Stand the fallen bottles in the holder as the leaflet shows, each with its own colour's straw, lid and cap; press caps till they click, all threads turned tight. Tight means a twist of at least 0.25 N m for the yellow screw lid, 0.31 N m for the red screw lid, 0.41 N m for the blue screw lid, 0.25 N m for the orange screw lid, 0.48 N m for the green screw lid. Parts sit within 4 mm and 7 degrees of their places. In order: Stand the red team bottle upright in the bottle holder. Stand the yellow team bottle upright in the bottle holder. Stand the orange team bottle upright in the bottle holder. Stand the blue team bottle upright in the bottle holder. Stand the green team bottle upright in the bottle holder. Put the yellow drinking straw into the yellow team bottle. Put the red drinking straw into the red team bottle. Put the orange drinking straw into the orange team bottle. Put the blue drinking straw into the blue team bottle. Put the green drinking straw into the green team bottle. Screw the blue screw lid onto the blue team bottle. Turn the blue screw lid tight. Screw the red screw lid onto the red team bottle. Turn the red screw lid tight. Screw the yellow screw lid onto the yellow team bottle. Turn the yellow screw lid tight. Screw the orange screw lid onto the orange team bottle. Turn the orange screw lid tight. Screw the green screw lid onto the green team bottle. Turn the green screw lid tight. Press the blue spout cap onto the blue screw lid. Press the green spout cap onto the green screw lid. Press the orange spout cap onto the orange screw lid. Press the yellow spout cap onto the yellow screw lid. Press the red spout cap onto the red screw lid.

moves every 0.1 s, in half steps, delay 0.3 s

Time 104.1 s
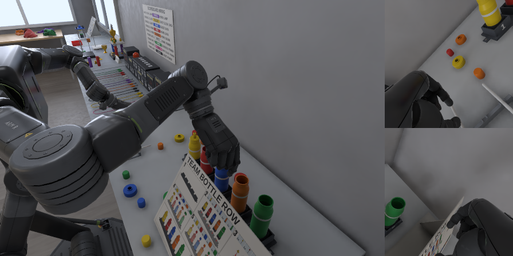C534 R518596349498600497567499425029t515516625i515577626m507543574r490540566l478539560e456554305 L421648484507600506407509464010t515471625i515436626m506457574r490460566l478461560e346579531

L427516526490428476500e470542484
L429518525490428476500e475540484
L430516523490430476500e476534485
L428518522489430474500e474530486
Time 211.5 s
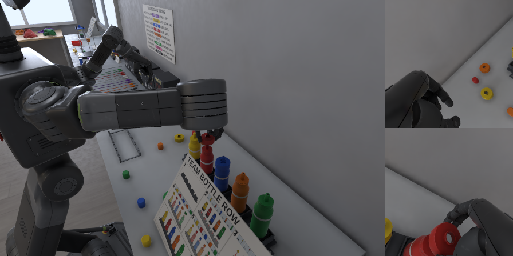C534 R516629424501600501595499531048t514515624i524577625m506577625r490543556l478542551e506550344 L447595493500600500405500468008t515470625i515437626m506457575r490460566l478461559e366597508

R497542500
R497536500
R499528499
R499524499500504500500
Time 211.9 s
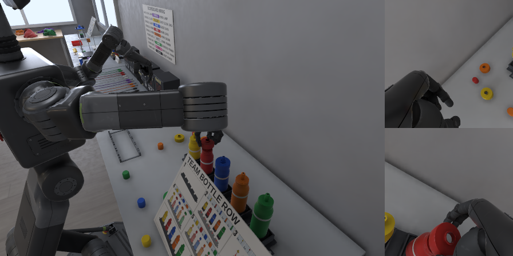C534 R516636424500600500595500531048t514515624i524577625m506577625r490543556l478542551e506552346 L447596493500600500405500468008t515470625i515437626m506457575r490460566l478461559e366597508

R499514499500524500500
R497504500500548500500
R497498500500580500500e503510569
R497500500500598500500
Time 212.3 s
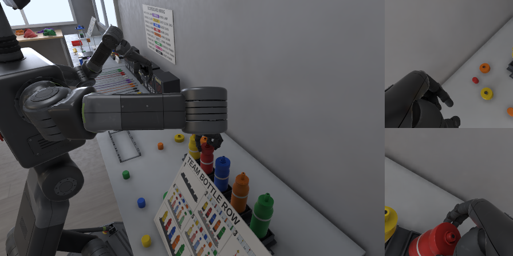C534 R516642424500600500596500529048t514515624i524577625m506577625r490543556l478542551e507555347 L447596493500600500405500468008t515470625i515437626m506457575r490460566l478461559e366597508

R497500500499584499500
R497498500499560499500
R499498499500544500500
R499498499500540500500t506539488
